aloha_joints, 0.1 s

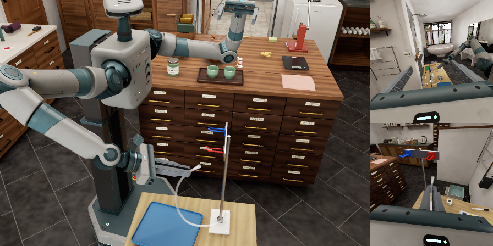R joints 27 120 -58 124 -142 -21 61, 481 -494 1112, 79 45 -41, 43 -89 -16, 7. L joints 70 30 -10 111 -68 76 -3, 516 98 1438, 6 -99 -9, -100 -6 4, 128. Torso joints 725. Camera 696 -1223 1833, -24 79 -57, 96 29 0
[1.225, 0.530, -0.181, 1.931, -1.185, 1.321, -0.048, 1.00, 0.479, 2.092, -1.019, 2.167, -2.473, -0.366, 1.062, 0.05, 0.725]

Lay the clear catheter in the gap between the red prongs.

[1.225, 0.530, -0.181, 1.931, -1.186, 1.321, -0.048, 1.00, 0.697, 2.017, -1.202, 2.148, -2.417, -0.480, 0.898, 0.05, 0.725]
